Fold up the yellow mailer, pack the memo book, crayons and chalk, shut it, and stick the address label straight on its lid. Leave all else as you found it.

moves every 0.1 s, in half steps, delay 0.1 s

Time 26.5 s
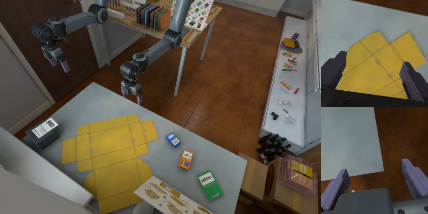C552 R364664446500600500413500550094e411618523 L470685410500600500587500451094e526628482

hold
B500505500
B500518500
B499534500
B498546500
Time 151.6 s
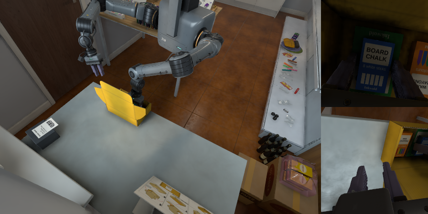C552 R413686458523593471595471484030e406612552 L469723417486596476413500550062e531612403

L528408501502504500500e545434490
L548432483507514503500
L567454460509522506500
L575464447509524506500
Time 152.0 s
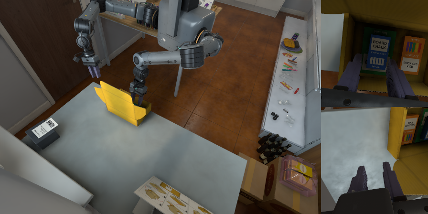C552 R408685454518593467590471468030e406613550 L474703418484596477415498553044e543599399

L578468446511526506500
L577468448511526506500e648498472
L575468447511524508500e643502487
L575468447511524508500
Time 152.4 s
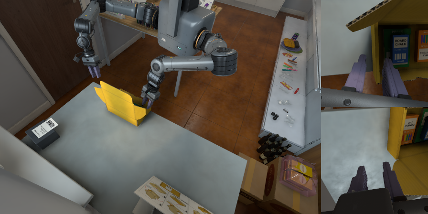C552 R409685454518593467590471468030e406613550 L493694405475596490428489569030e574597390

L575468447511526506500
L575468447509526506500
L575468447509524508500e608540519
L578470446511524508500e593542522
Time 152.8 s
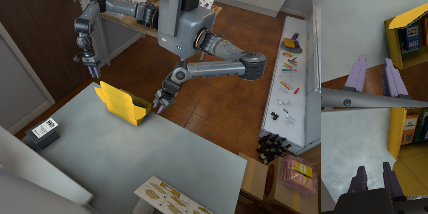C552 R409685454518593467590471468030e406612550 L507687395469595501442480579030e603601391

L571470449509524506500
L543482470506516503500
L512494490
hold
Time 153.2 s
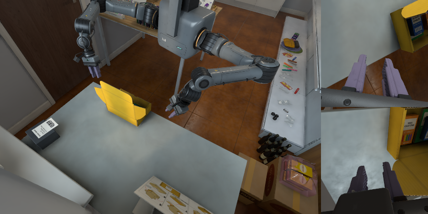C552 R409685454518593467590471468030e406612550 L524680384465593514458471586030e619608395

hold
B499499501
B495492508
B487481521
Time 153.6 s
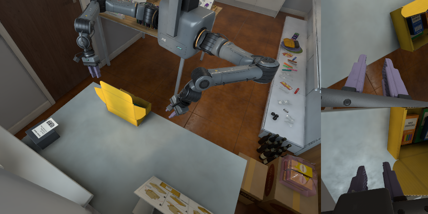C552 R409685454518593467590471468030e406612550 L523680384465593514459471586030e619608395

B479469534
B473460543
B471456547
B473458545
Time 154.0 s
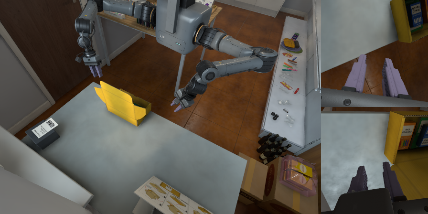C552 R411685455520593469592471475030e399612551 L531680394464593511452471583030e626608417

L498500498 B478465538
B485476526
R501500494 B493490512
hold
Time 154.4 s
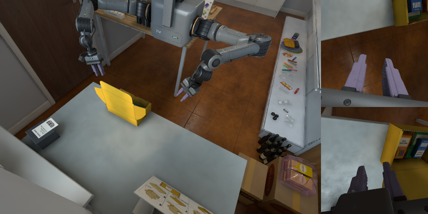C552 R414685460524593472595471487030e391612552 L541681415463593507441471576030e632608445

hold
hold
hold
hold
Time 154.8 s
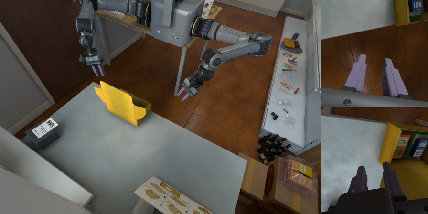C552 R414685458524593472595471488030e391612552 L541680414463593506441471575030e632608445

hold
hold
hold
hold
